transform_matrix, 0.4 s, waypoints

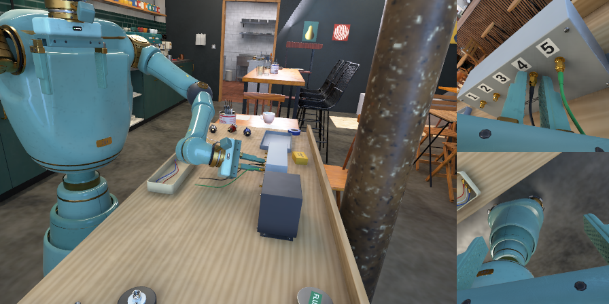R 385 -224 1161, 0 0 -100, 0 -100 0, 110. L 647 158 920, 77 60 -22, 19 -55 -82, 15. Base. Camera 947 -591 1255, -45 82 -35, 87 50 5
right matrix: 1.000 0.000 0.002 0.385 0.000 -1.000 -0.001 -0.224 0.002 0.001 -1.000 1.161; gripper: 0.110
left matrix: 0.607 0.195 0.770 0.647 -0.586 -0.545 0.599 0.158 0.537 -0.816 -0.217 0.920; gripper: 0.015
base: 0.000 0.000 0.000

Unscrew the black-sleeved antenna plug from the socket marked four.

right matrix: 1.000 0.000 0.002 0.385 0.000 -1.000 0.000 -0.224 0.002 0.000 -1.000 1.161
left matrix: 0.624 0.162 0.764 0.647 -0.631 -0.472 0.616 0.159 0.460 -0.867 -0.192 0.921; gripper: 0.007
